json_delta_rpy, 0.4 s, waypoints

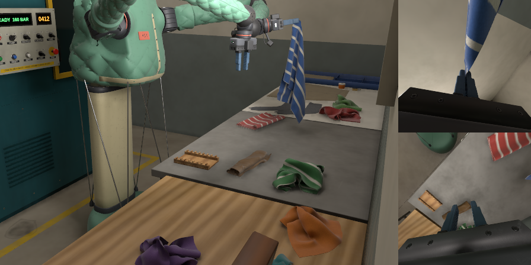R 696 -64 1143, 0 0 -100, 41 91 0, 30. L 812 260 1328, 84 52 17, -53 85 0, 2. Base. Camera 1350 -1549 1393, -47 82 -32, 86 51 2

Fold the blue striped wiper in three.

{"right": {"position": {"x": 0.1, "y": 0.1, "z": 0.0}}, "left": {"position": {"x": -0.1, "y": -0.1, "z": 0.1}, "rotation": {"roll": 0.0, "pitch": 0.0, "yaw": 0.1}, "grip": 0.00}, "base": {"forward": 0.0, "left": -0.1, "turn_left": 0.0}}
